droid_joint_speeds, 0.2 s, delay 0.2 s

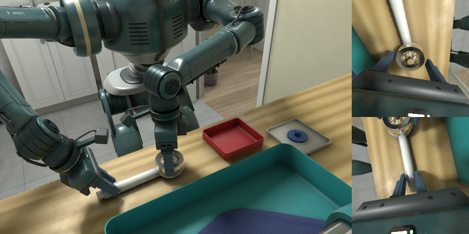R joints -56 126 25 97 147 -47 90, 444 -281 29, 0 50 -86, 100 0 0, 24. L joints 91 -11 -100 66 -86 82 140, 443 -130 43, 1 1 -100, -90 44 -1, 84. Torso joints 316. Base. Camera 921 -331 511, -75 35 -56, 45 89 -5

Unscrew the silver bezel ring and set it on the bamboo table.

[0.00, 0.00, 0.00, 0.00, 0.00, 0.00, 0.00, 1.00, -0.02, -0.01, 0.03, -0.02, -0.03, 0.04, -1.90, 0.23, 0.000, 0.000, 0.000, 0.00]
